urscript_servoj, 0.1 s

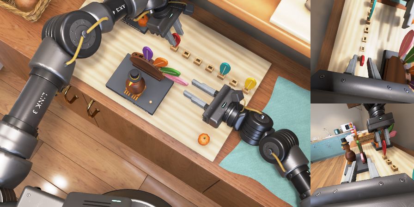R joints 43 36 -68 96 -16 13 -130, 539 -25 114, 26 95 -16, 96 -27 -3, 30. L joints 92 2 -133 41 -37 51 -128, 682 75 99, -8 -41 -91, -98 21 0, 30. Torso joints 752. Camera 137 -52 1278, 27 9 -96, 35 -93 1
servoj([0.7525, 0.6333, -1.1919, 1.6795, -0.2867, 0.2249, -2.2702]) # right
rq_move(185) # right
servoj([1.6078, 0.0262, -2.3244, 0.7210, -0.6381, 0.8831, -2.2384]) # left
rq_move(186) # left
set_torso([0.752])

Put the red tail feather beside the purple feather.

servoj([0.7449, 0.6976, -1.1919, 1.8322, -0.3210, -0.0029, -2.1799]) # right
rq_move(172) # right
servoj([1.6031, 0.0174, -2.3325, 0.7053, -0.6371, 0.8949, -2.2362]) # left
rq_move(249) # left
